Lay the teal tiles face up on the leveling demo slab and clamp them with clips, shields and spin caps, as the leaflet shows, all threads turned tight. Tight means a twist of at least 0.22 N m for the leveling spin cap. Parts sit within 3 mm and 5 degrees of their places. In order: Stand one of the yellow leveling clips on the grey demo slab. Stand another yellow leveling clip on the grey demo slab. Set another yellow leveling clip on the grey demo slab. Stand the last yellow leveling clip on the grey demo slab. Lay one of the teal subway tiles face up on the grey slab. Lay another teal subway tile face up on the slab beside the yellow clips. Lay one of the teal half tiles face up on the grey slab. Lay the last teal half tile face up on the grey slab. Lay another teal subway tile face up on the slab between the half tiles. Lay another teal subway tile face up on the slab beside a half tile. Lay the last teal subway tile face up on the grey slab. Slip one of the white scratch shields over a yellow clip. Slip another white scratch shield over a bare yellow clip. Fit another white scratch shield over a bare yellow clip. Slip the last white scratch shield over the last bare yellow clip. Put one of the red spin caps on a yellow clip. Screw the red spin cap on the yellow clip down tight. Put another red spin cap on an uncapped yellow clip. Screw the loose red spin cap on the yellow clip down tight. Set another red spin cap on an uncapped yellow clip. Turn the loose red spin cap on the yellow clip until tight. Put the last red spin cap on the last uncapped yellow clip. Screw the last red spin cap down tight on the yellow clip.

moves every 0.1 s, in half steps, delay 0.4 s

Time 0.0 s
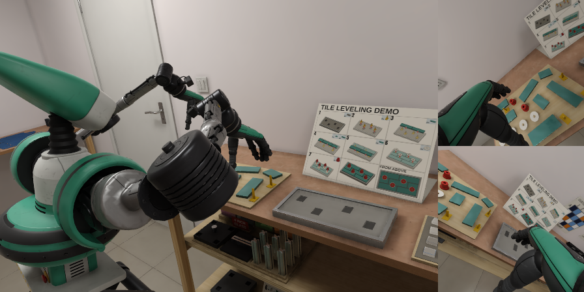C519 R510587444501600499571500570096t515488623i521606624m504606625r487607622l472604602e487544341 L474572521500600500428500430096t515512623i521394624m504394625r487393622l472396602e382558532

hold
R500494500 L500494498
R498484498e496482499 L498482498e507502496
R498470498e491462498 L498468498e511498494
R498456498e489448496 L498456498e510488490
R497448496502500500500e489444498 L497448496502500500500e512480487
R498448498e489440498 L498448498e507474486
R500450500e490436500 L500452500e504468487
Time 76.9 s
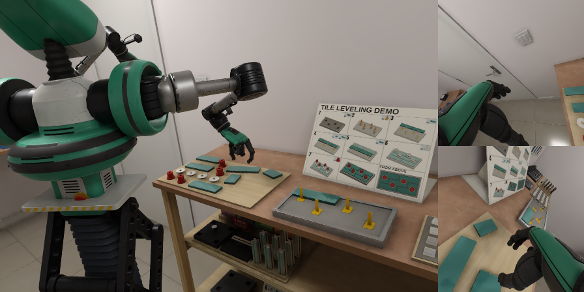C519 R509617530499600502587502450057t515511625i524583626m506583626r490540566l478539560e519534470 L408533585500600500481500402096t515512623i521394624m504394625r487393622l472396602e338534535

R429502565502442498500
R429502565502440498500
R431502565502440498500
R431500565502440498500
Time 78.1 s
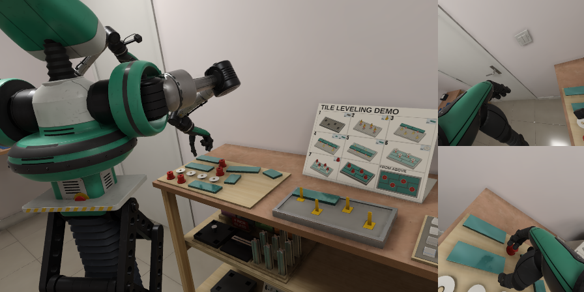C519 R467618571502600501574498568057t515511625i524583626m506583626r490540566l478539560e500533497 L407533585500600500481500402096t515512623i521394624m504394625r487393622l472396602e338534535

hold
hold
hold
hold
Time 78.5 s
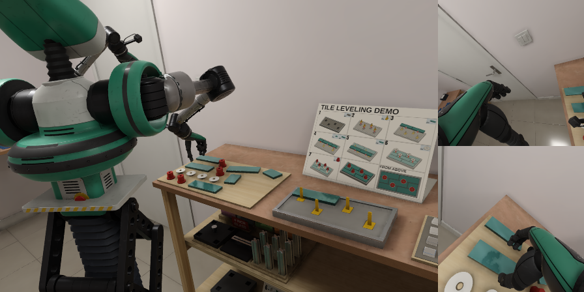C519 R461626576502600502562497579057t515511625i524583626m506583626r490540566l478539560e496537500 L407533585500600500481500402096t515512623i521394624m504394625r487393622l472396602e338534535

R502520500
R502538500
R504546499
R502540502500500498500
R500534502
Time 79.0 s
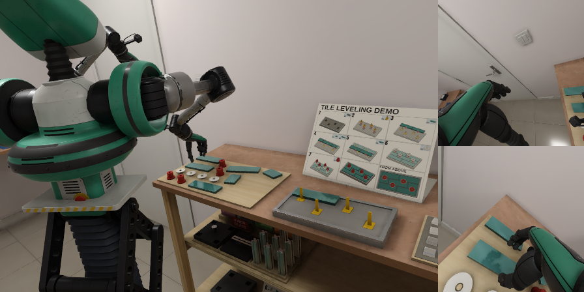C519 R461627576502600503562497579057t515511625i524583626m506583626r490540566l478539560e496537500 L407533585500600500481500402096t515512623i521394624m504394625r487393622l472396602e338534535

R500528500
R500516500
hold
hold
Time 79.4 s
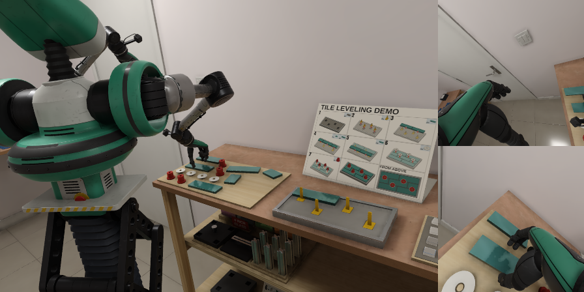C519 R462635576502600502562497579057t515511625i524583626m506583626r490540566l478539560e494542501 L408533585500600500481500402096t515512623i521394624m504394625r487393622l472396602e338534535

Rt500503500i500498500m500497500
Rt500505500i500496500m500495500
Ri500496500m500495500
Ri500495500m500495500
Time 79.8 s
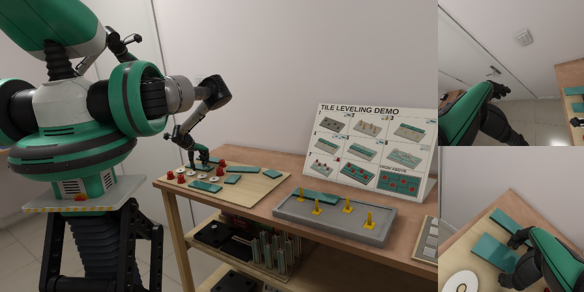C519 R462638576502600502562497579057t515511624i524583626m506583626r490540566l478539560e492544502 L407533585500600500481500402096t515512623i521394624m504394625r487393622l472396602e338534535

Rt501505500i500494500m500495500
Ri500494500m500499500
Ri500493500
Rt501505500i500498500
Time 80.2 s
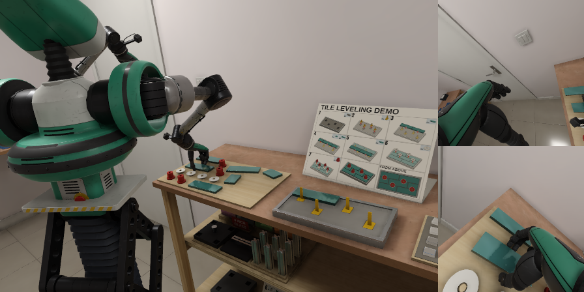C519 R462638576502600502562497579052t514512624i524579626m506578626r490540566l478539560e492544502 L407533585501600500481500402096t515512623i521394624m504394625r487393622l472396602e338534535

Rt501505500
Ri499496499m500497499
Rt501513498i499491498m500493498r500500498l501500498
Rt502521497i499488497m500490497r500500497
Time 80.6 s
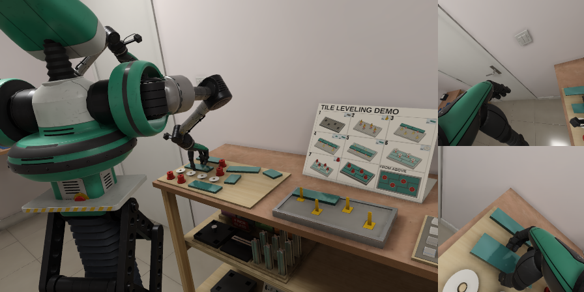C519 R462638576502600502562497579048t514512625i524573626m506577626r490540566l478539560e492544502 L407533585500600500481500402096t515512623i521394624m504394625r487393622l472396602e338534535

Rt502522496i499488497m500492498l501500497
R502492500t502523496i499488497m500492498r500500497
R502482500r500500497l501500497
R500472502e502478502
R500472500r500500497l500500498
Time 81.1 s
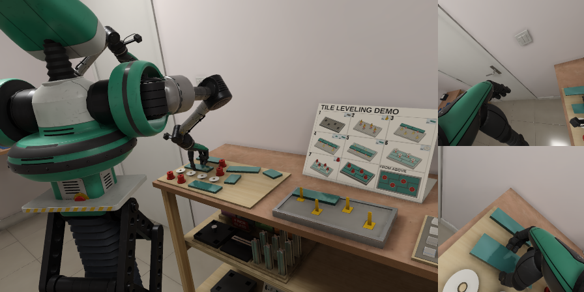C519 R462638576502600502562497579043t514514624i524572625m506572624r490540564l479539558e492544502 L407533585501600500481500402096t515512623i521394624m504394625r487393622l472396602e338534535

R500478500l500500498
hold
Rr500501498l500501498
hold
